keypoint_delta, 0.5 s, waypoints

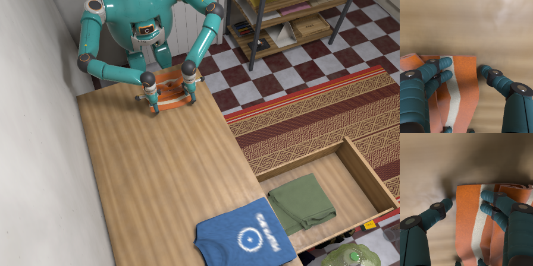R -268 1283 910, -1 100 3, -36 -3 93, 43, tips 0 -31 145, 12 30 147, -12 30 147. L -82 1285 979, -2 100 4, 37 4 -93, 44, tips 0 31 146, 12 -30 147, -12 -30 147. Base. Camera 2103, -2 86 50, 100 2 0

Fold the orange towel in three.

R501504499499500499496498507t500499500i500500500m500500500 L500502500502501496498500504t500501500i500499500m500500500 B500500500
